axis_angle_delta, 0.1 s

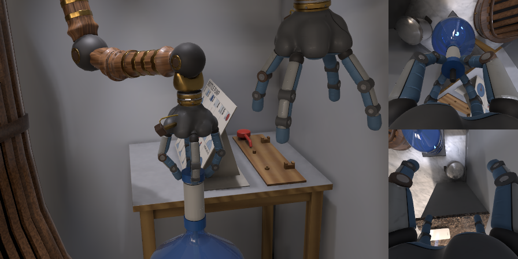R 880 -114 385, 4 8 -100, 95 -31 1, 195, tips 0 -110 179, 109 0 179, 0 109 179, -109 0 179. L 587 37 162, 1 0 -100, -89 -46 0, 52, tips 0 35 178, 36 0 178, 0 -36 178, -36 0 178. Base. Camera 946 -871 605, -34 88 -32, 94 35 -3

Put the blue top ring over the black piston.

right position: 0.0 0.0 0.0; rotation: 0.17 -0.97 -0.20 0.1; index: 0.0 0.0 0.0; middle: 0.0 0.0 0.0; ring: 0.0 0.0 0.0
left position: 0.0 0.0 -0.2; rotation: 0.00 0.00 -1.00 23.5; gripper: 3.7; thumb: 0.0 -1.6 -0.7; index: -2.3 0.0 -1.1; middle: 0.0 2.3 -1.1; ring: 2.2 0.0 -1.0
base: 0.0 0.0 0.0
